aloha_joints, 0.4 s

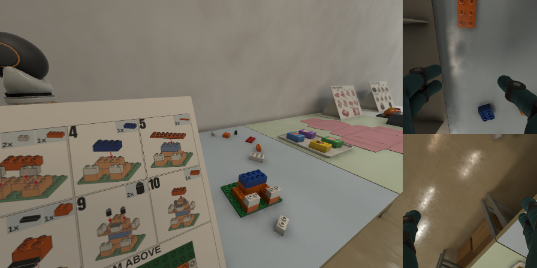R joints 73 107 -63 113 106 -85 -57, 352 -443 248, -1 0 -100, 14 99 0, 126, tips 0 -75 146, 12 74 147, -12 74 147. L joints 63 101 -79 124 -89 62 79, 305 401 89, -4 -3 -100, 75 66 -6, 73, tips 0 46 145, 12 -44 146, -12 -45 146. Torso joints 481. Base. Head 22 22. Camera 194 34 293, 86 34 -38, 37 -93 0
[1.108, 1.767, -1.379, 2.162, -1.556, 1.084, 1.378, 0.58, 0.000, 0.046, 0.145, 0.012, -0.044, 0.146, -0.012, -0.045, 0.146, 1.282, 1.867, -1.104, 1.974, 1.857, -1.480, -0.993, 1.00, 0.000, -0.075, 0.146, 0.012, 0.074, 0.147, -0.012, 0.074, 0.147, 0.481, 0.000, 0.000, 0.000, 0.375, 0.392]

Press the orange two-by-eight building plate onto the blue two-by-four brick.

[0.962, 2.011, -1.463, 2.213, -1.525, 0.879, 1.142, 0.46, 0.000, 0.037, 0.135, 0.012, -0.036, 0.135, -0.012, -0.037, 0.137, 1.282, 1.866, -1.104, 1.974, 1.856, -1.481, -0.992, 1.00, 0.000, -0.075, 0.146, 0.012, 0.074, 0.147, -0.012, 0.074, 0.147, 0.481, 0.000, 0.000, 0.000, 0.375, 0.392]
